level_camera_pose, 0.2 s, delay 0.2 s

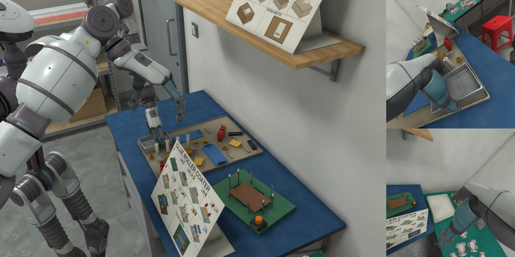R -125 473 810, 0 100 1, 93 0 -38, 119, tips 21 -14 152, 30 130 154, 6 130 155. L -268 1079 1526, 0 100 -1, -45 1 89, 96, tips 21 -1 154, 30 -117 156, 6 -117 154. Base. Camera 1118, -3 56 83, 100 6 0
R469618452500600501593500462119t500500500i500500500m500500500 L433770632500600499455501589096t500500500i500500500m500500500 B500500500

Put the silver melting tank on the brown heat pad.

L433769632500600499455501589080t501482501i500510501m500507500
